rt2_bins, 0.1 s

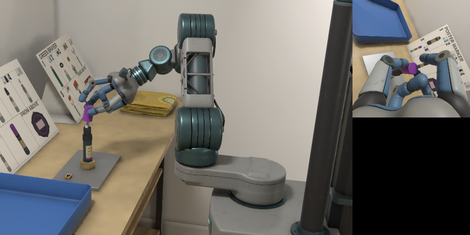R 566 -211 209, 74 41 -53, 50 -87 2, 25, tips 0 -23 158, 41 0 157, 0 22 157, 23 0 98. Base. Camera 142 1242 761, 11 -93 -36, -99 -13 5

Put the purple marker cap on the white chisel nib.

0 128 128 126 127 128 128 239 128 128 128 128 128 128 128 128 128 128 128 128 128 128 128
